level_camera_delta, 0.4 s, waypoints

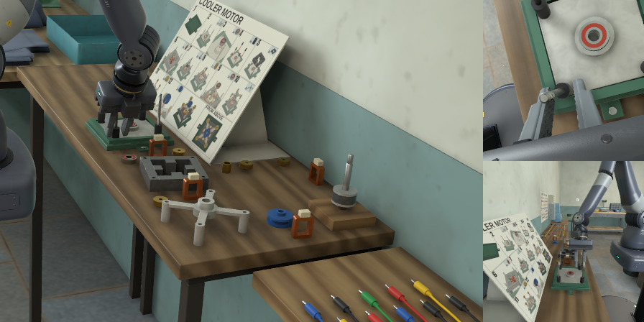R -199 583 1569, -20 90 39, 89 0 46, 24. Camera 1442, 4 37 93, 99 -10 0

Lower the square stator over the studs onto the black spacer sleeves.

R500485501500501500504
